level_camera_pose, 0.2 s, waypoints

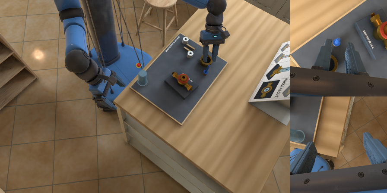R -92 806 357, 50 85 -15, -29 0 -96, 94. L 309 843 560, 5 83 -56, -100 -1 -10, 30. Base. Camera 956, 2 92 40, 100 -2 0
R477701339550585485471500404094 L577711390505583444400499490030 B500500500

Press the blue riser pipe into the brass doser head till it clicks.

R477701339550586485471500404094 L578721385505583444400500492030 B500499500
